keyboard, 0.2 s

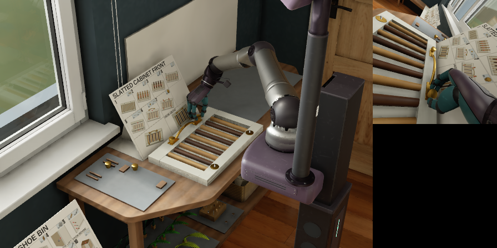R 40 1325 2071, 0 100 0, -82 0 -57, 21, tips 15 27 125, 24 63 126, 6 63 126, -10 41 66, -21 39 59. Base. Camera 1382, -1 55 83, 100 1 0

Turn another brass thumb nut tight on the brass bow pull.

> q2 x3 thumb 0 1 0
